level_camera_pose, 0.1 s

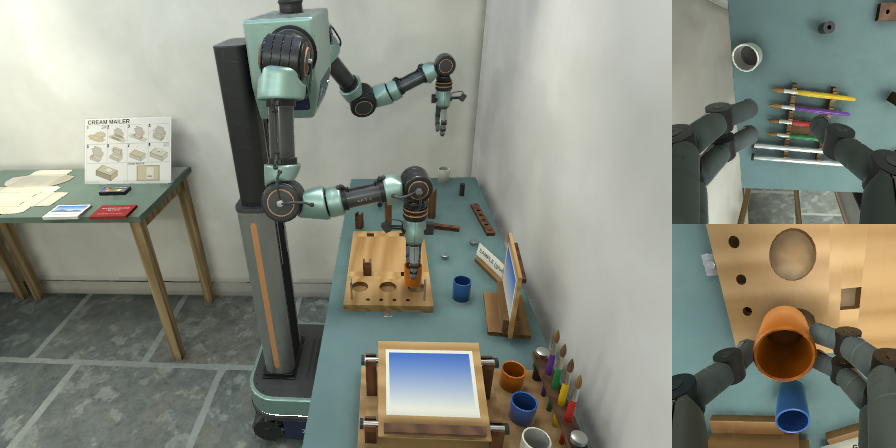R 160 670 969, -1 100 0, 14 1 99, 38, tips 0 -28 145, 12 27 146, -12 26 147. L 367 524 1656, 0 100 0, -10 0 -100, 40, tips 0 29 146, 12 -28 147, -12 -28 147. Base. Camera 767, -3 48 88, 100 6 0
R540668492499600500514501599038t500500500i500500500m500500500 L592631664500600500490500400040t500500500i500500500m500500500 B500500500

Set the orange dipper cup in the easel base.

R543671496499600499516501599023t500513496i500490497m500490497 Lt500501500
